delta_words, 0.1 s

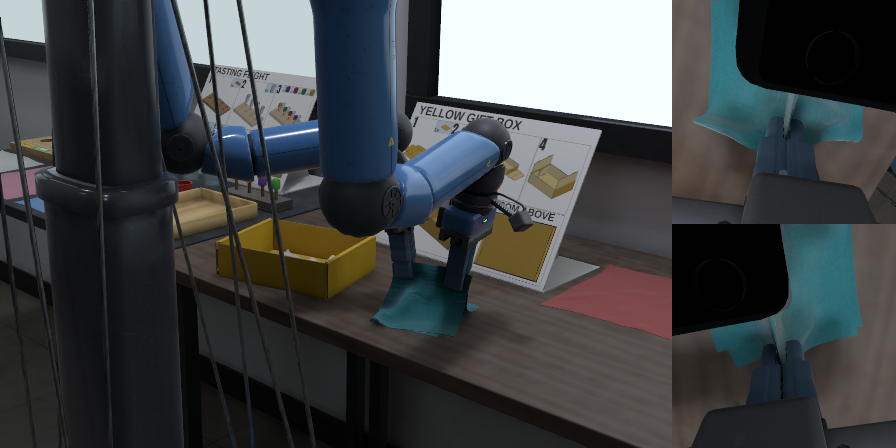R 191 484 1308, -13 99 9, 53 0 85, 6. L 115 484 1354, 14 99 -8, -54 1 -84, 3. Base. Camera 553, 0 29 96, 100 -1 0

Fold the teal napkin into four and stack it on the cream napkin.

R right 0 open 1 L up 1 open 1 B500500500
